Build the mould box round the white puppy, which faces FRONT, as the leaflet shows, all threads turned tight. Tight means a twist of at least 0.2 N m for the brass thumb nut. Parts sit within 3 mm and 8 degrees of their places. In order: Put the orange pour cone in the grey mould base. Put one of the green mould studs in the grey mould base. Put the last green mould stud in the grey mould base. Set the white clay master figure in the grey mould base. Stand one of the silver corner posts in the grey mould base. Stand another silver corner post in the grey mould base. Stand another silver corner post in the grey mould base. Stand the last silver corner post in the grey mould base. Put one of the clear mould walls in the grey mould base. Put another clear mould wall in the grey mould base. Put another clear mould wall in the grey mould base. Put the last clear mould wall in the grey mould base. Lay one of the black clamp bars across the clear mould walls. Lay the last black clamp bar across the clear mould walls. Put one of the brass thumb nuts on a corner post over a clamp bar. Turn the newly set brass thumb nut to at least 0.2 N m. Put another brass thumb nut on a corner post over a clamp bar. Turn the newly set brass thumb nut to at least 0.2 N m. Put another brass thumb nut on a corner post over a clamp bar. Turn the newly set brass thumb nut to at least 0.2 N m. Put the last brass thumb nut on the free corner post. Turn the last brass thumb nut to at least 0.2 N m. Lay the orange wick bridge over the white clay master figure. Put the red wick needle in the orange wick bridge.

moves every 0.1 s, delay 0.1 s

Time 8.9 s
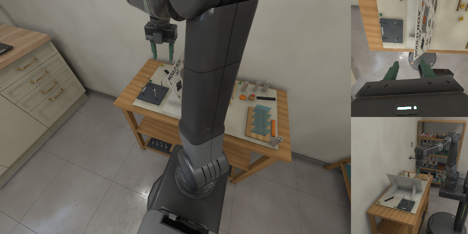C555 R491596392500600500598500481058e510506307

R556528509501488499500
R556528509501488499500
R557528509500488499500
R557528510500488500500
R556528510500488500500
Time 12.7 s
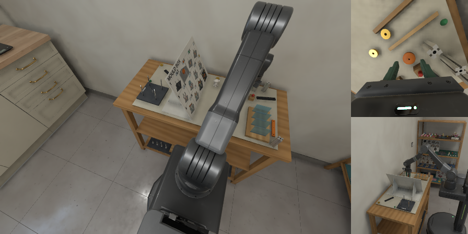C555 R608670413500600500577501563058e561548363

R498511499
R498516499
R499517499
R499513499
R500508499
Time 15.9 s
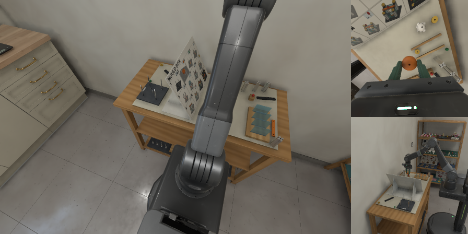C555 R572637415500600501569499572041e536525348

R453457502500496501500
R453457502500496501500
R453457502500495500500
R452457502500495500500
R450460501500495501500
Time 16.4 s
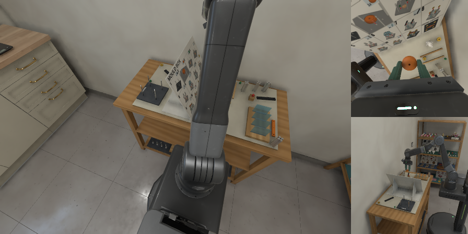C555 R546613416500600500562500578041e523516336

R448465502500495501500
R444474502500495500500
R440483503500494500500
R438497503500494501500
R439509503500494501500
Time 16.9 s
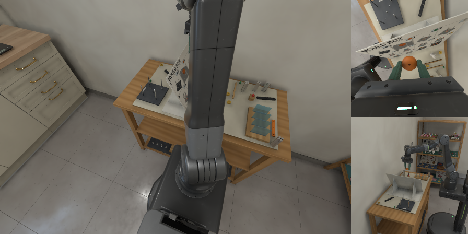C555 R517597418501600500554499584041e513513329

R443522502500494501500
R446531502500495501500
R451539502500495501500
R455544502500495500500
R459547501501496501500
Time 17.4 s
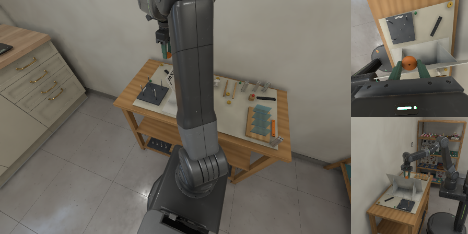C555 R486610420500600500545500589041e501517335

R461549501501496501500
R467552501
R472556501500498500500
R480558500500497501500
R486558500
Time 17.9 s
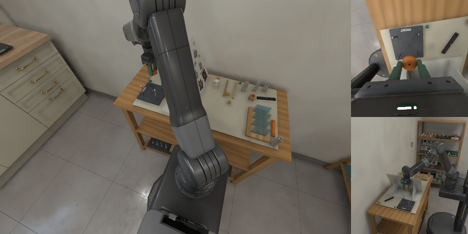C555 R465642421500600499538500592041e485531350

R492551500
R496542499501500500500
R499528499
R501517498
R501507499
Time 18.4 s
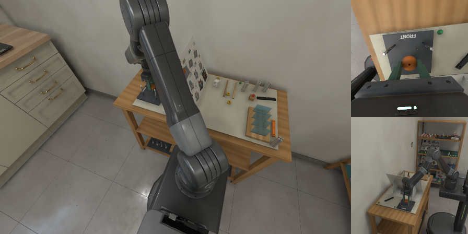C555 R461664421500600500537500593041e479541358

hold
hold
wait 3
R501498498
R502498498
hold
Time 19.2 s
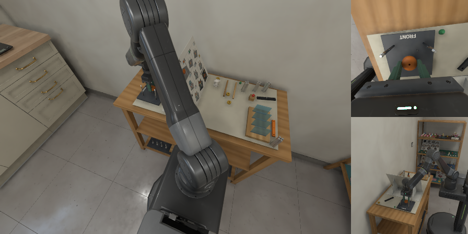C555 R461666421500600500537500593041e479541358

hold
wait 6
R500500499
R500502499
R500504499
R501505500
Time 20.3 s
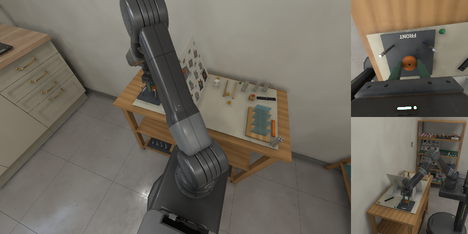C555 R462667421500600500537500593041e479542358

R501504500
R501504499
R500504499
R500505499
R501505499
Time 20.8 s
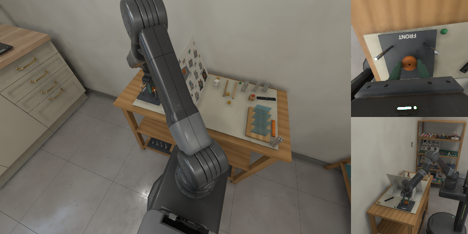C555 R462669421500600500537500593041e478543359

R501504499
R501504499
R500504499
R500505499
R500505499
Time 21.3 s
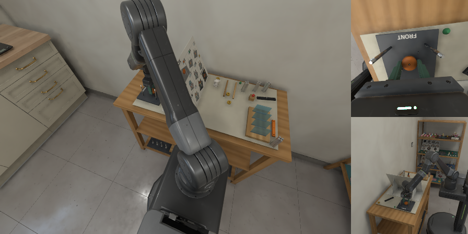C555 R462672421500600500537500593041e477545361

R501504499
R501504499
R500504499
hold
hold
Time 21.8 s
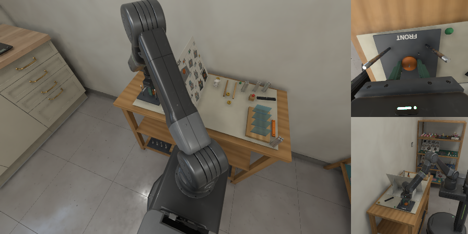C555 R462675421500600500538500593041e477547362

R500500498500500500510
hold
hold
R501500499
hold
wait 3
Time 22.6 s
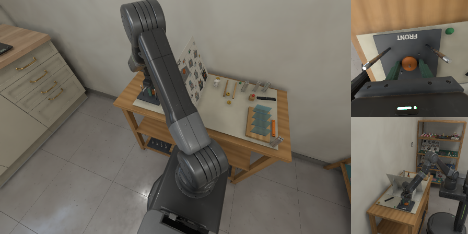C555 R462675421500600500538500593051e477547362

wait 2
R500491499
R500482499
R500469503500503500500
R498459509500508500480
R496456520500516500500
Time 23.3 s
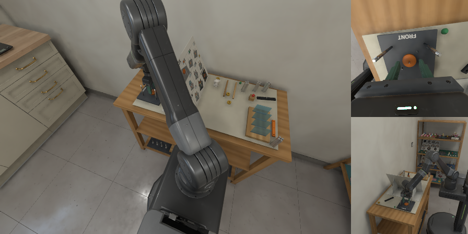C555 R462668422500600500539500592051e478543359

R493460530500524500500
R491468539500531500500
R490477544500534500500
R491492541500532500500
R492508534500527500500
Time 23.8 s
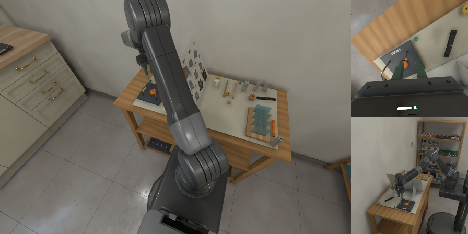C555 R457649440500600500577500564031e480545362

R494525525501520501500
R496536517501514501500
R499537508501508500500
R500533503
R500522500
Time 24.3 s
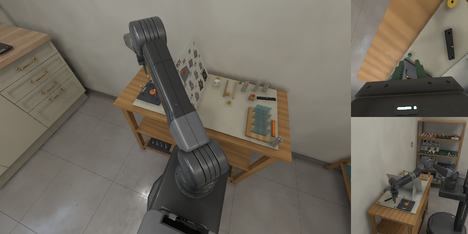C556 R454662452500600499594500534031e476562372

R500513499
R501505498
hold
R501499499
hold
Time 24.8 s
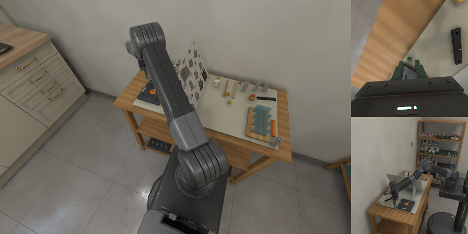C556 R454670453500600500594500534031e475565374

R500499499
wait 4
R501505499
R501511499500501500500
R500515499
R500516499
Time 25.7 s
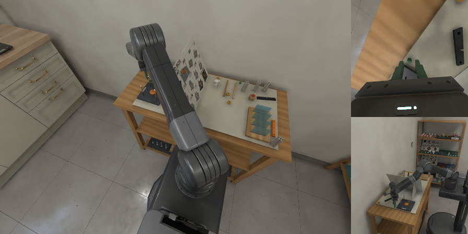C556 R454673453500600500594500533031e475568375

R500513499
R501508499
hold
hold
R500499499500500500469
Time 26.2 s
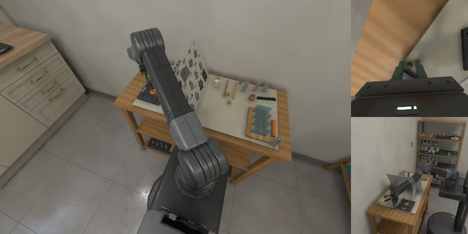C556 R454678453500600500594500533031e474571376

hold
hold
hold
hold
hold
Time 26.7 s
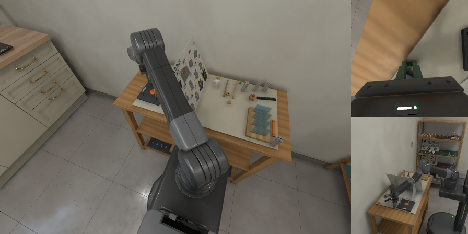C556 R454678453500600500594500533014e474571376

hold
hold
R501490498
R501479498
R501461496
R502449493500499500500
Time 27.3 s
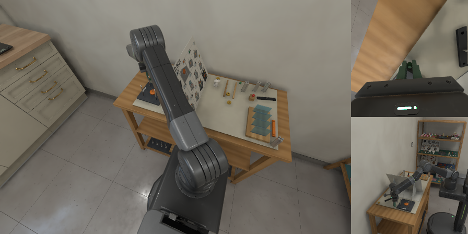C556 R454670452500600500594500533014e475565374

R505446485
R507453475500499500500
R510465462500498500500
R514479451499498500500
R516495445499498500500
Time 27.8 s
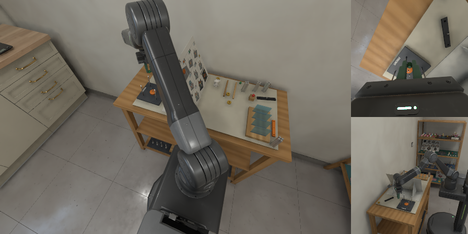C555 R459648436500600500593500536014e481542360

R515508445500497500500
R512520453
R510528465499499500500
R506535479499499500500
R503537489
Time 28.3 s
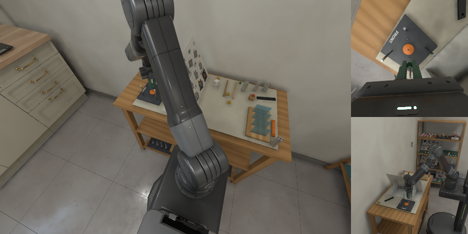C555 R464660415500600500592500539014e482535353

R502528495
R501516498
R501507498
hold
hold
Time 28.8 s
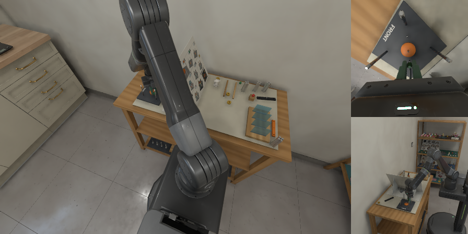C555 R465669414500600500592500539014e479539356

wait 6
R501500499
R501502499
R500504499
R500504499
R500504499
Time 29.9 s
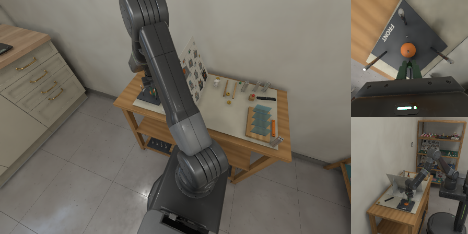C555 R465671414500600500592500539014e479540357

R501504499
R501504499
R501504499
R500503499
R500503499
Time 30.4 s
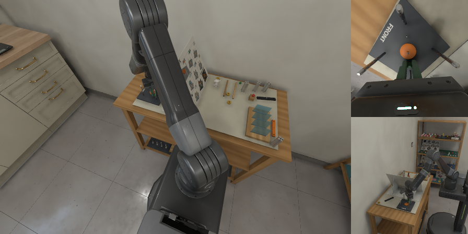C555 R465673414500600500592500539014e478541358

R501503499
R501503499
R501502499
hold
hold
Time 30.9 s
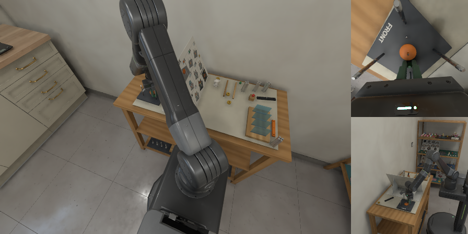C555 R465675414500600500592500539014e478543359

R500499499500500500510
hold
hold
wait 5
R501491499
R502481500
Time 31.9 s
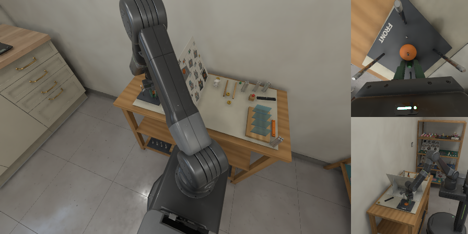C555 R465674414500600500592500539024e478542358

R506465503501502500500
R511453508501504499508
R515445511500505499500
R517442513500505500500
R518441514501506500500
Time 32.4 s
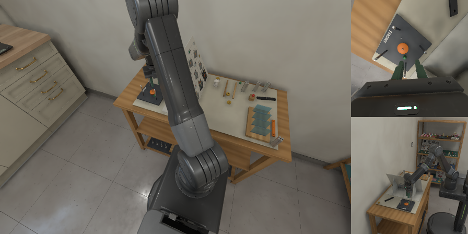C555 R470652418501600500594499533032e485533352

R518442514501506499500
R520443513500507499500
R524444513501508499500
R530446513501509499500
R535450513501511499500
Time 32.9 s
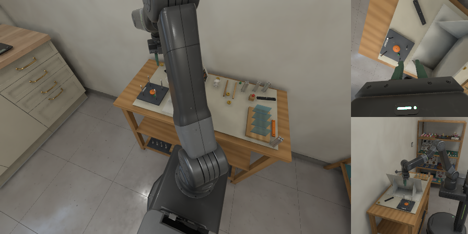C555 R483618427502600502598498519032e497522342

R542459512501513499500
R550469510502515498500
R557485507502518498500
R560499505503520499500
R561510504503520499500
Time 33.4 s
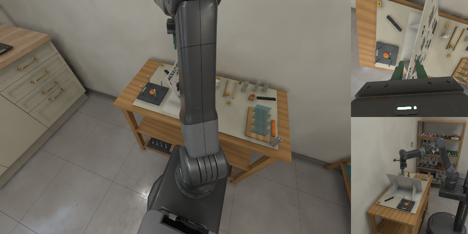C555 R507605432505600504600496492032e506519341

R560517504503521498500
R558524505504522498500
R555528505504522499500
R553532505504522499500
R551534506504521499500
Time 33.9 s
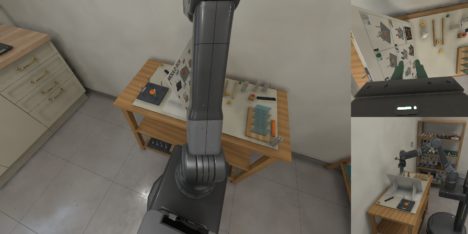C555 R542619436509599508586496449032e519523348

R550535506504518499500
R550536507504515499500
R550535507503512499500
R551534507502510499500
R551534507502507500500
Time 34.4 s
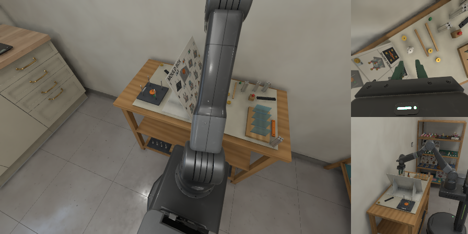C555 R566637439512599510570498428032e529531358

R551534507502505500500
R551534507502504499500
R550533507501503499500
R550532508
R548531507
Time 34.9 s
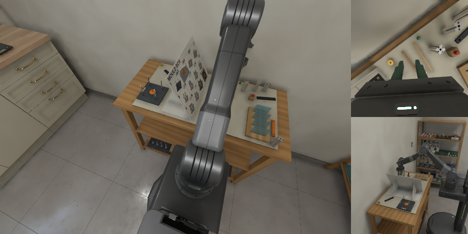C555 R597658444513599510563500422032e548551371

R542527506
R533522505
R520516502
R508511501
R502505500
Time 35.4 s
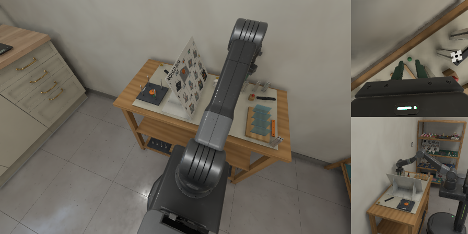C556 R612669446513599511563500423032e557564375

hold
hold
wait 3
R498499500
hold
hold
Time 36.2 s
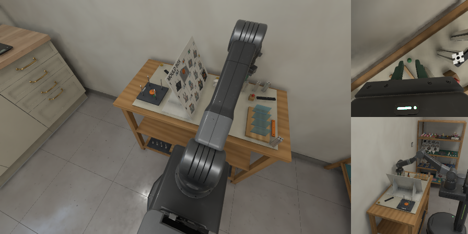C556 R612670447514598511563500423032e557564376

hold
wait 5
R500505499
R501511500
R501516501
R501517501
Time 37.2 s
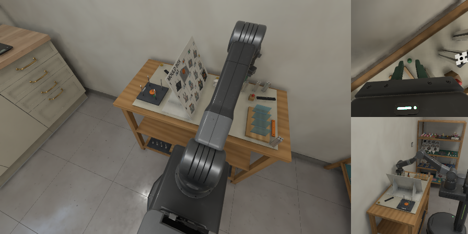C556 R612673447514598511563500423032e558567377

R501513500
R501508500
hold
hold
R500498499501500500468
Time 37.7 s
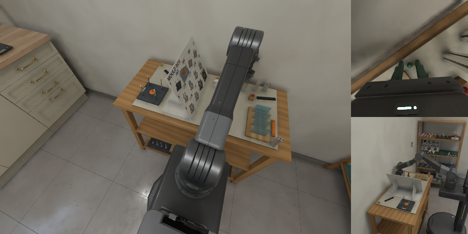C556 R613679447513599511563500423032e559570378

hold
R499499499500500500500
hold
hold
hold
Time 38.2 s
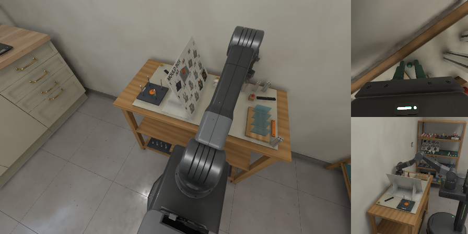C556 R613678447513598511563500423014e559570378

hold
hold
R499491499
R496482498
R485469496500498500500
R473461494500496500500
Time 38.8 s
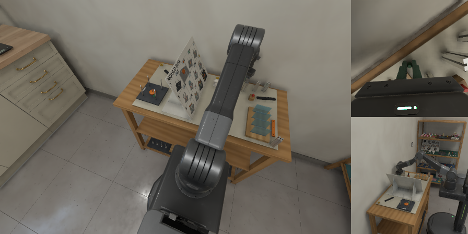C556 R612675447514598511563500423013e558567377

R461457493499495500500
R453459493499494501500
R450460493499493501500
R450461492499493501500
R450461493500493500500
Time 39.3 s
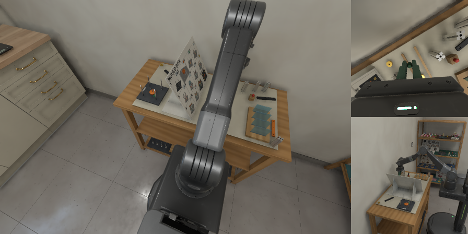C556 R591653444512599512571500430013e545546369

R450461493500493500500
R450460493499493501500
R450460493499493501500
R450461493500493501500
R450461493500493500500
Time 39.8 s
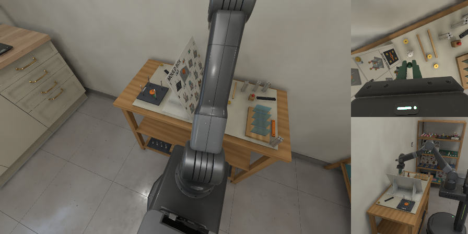C555 R564632441510599513580500440013e530530356

R451461492499493500500
R450461493500493501500
R449464493500493501500
R446468492500493500500
R443476492500492500500
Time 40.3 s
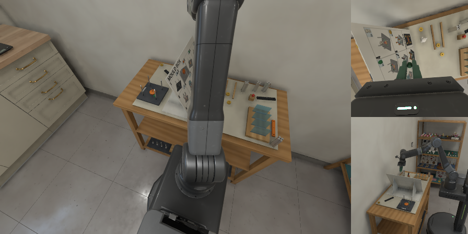C555 R534610437508599514588500452013e515519341

R440485492500491501500
R440497492500491501500
R440509491500492500500
R443521491500492500500
R446529492500492501500
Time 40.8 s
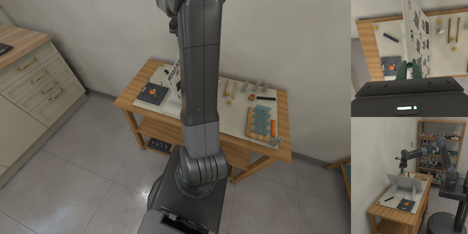C555 R501608433506599515594499466013e504518338

R451537493500493501500
R455542493501494501500
R457544493501494500500
R458544494501493500500
R461547495500494501500
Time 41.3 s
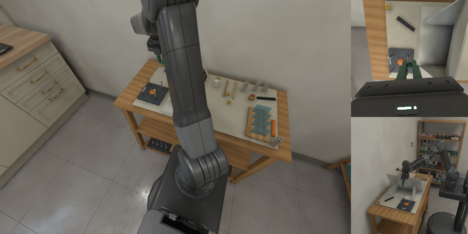C555 R477627430504599516597500477013e493523342

R465550496500495501500
R471553499501496501500
R479554502501497500500
R488549503501498500500
R494540504
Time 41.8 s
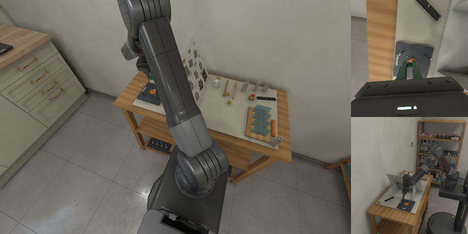C555 R460655429503599517599499486013e479536353

R498527503500499501500
R500516502
R501506500
hold
hold
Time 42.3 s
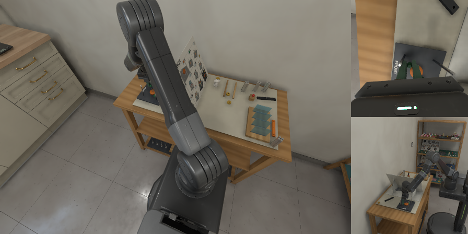C555 R458669431502599517599500488013e475545359

R500499499
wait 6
R501501499
R501503499
R501504499
R501504498
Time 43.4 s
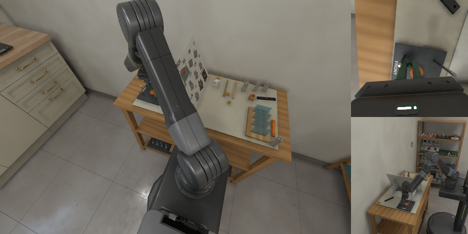C555 R458670431502599517599500487013e475545360

R501504498
R501504499500501500500
R500504499
R500503499
R500502499
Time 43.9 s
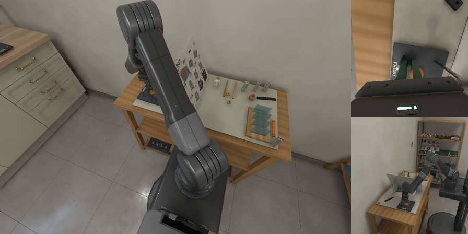C555 R458673431502599517599500487013e474547361

R501503499
R501503499
R501503499
hold
R500500499
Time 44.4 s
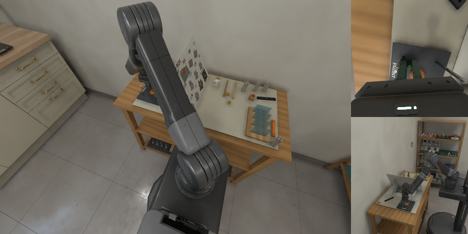C555 R458675431502599517599500487013e474548362

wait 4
R501500498
R502500498
hold
hold
R501500499500500500511
hold
hold
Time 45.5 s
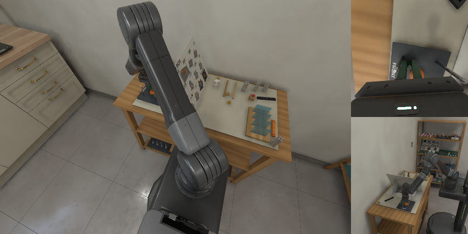C555 R458675431502599517599500487013e474548362

hold
hold
hold
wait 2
R501492499
R501483498
